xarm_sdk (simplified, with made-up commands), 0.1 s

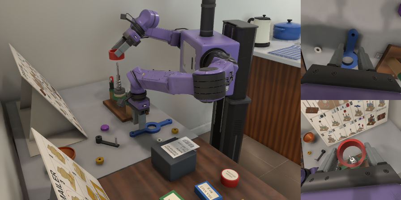R 471 -20 304, 76 9 -64, 12 -99 0, 71. L 404 220 48, 1 0 -100, 40 -92 0, 39. Base. Camera 489 1142 613, -13 -89 -44, -99 16 -2
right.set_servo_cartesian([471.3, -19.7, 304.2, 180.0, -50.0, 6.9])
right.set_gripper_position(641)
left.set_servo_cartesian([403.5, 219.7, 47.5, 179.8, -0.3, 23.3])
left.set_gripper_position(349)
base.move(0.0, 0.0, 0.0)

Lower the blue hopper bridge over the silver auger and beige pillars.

right.set_servo_cartesian([469.1, -8.8, 293.1, 179.9, -50.0, 8.4])
right.set_gripper_position(551)
left.set_servo_cartesian([403.4, 219.2, 47.6, 179.7, -0.3, 23.3])
